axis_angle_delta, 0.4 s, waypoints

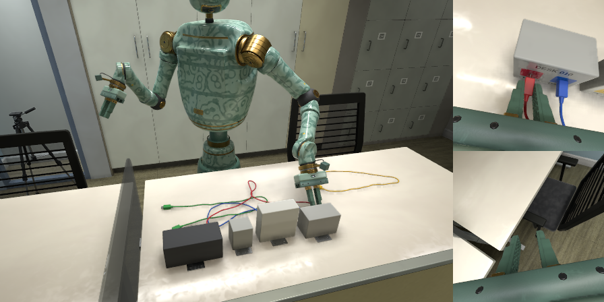R 466 -262 273, 64 0 -77, 0 -100 0, 27. L 225 631 47, 43 50 -75, 76 -64 1, 14. Base. Camera 1019 817 685, -70 -53 -48, -60 80 0

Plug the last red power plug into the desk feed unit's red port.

right position: 0.0 0.0 0.0
left position: 0.7 0.9 0.0; rotation: 1.00 -0.03 0.07 0.5; gripper: 0.0
base: 0.0 0.0 0.0
